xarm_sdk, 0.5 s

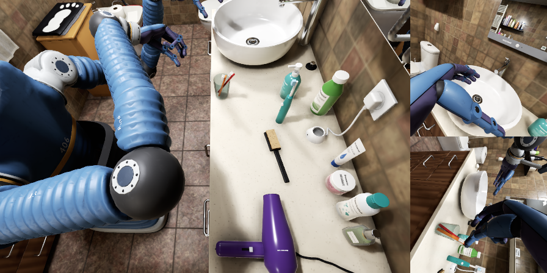R 518 286 207, 69 -23 -69, 38 92 7, 29, tips 14 20 144, 24 64 142, 6 64 142, -9 31 70. L 642 545 240, 80 -43 -42, -50 -86 -5, 116, tips 15 27 139, 23 -111 142, 6 -111 142, -11 -111 137. Camera 658 -291 678, -8 48 -87, 100 2 -8
right.set_servo_cartesian([518.5, 286.0, 207.2, 173.9, 46.2, 153.1])
right.set_gripper_position(214)
right.move_thumb(14.4, 19.5, 144.4)
right.move_index(23.5, 63.5, 142.3)
right.move_middle(5.8, 64.0, 141.8)
right.move_ring(-8.7, 31.2, 70.3)
left.set_servo_cartesian([642.5, 544.9, 239.7, -172.8, -64.9, -36.5])
left.set_gripper_position(850)
left.move_thumb(15.1, 26.8, 138.8)
left.move_index(23.1, -110.9, 142.2)
left.move_middle(6.0, -110.8, 142.1)
left.move_ring(-10.5, -111.5, 137.5)

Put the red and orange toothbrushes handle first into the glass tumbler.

finish()
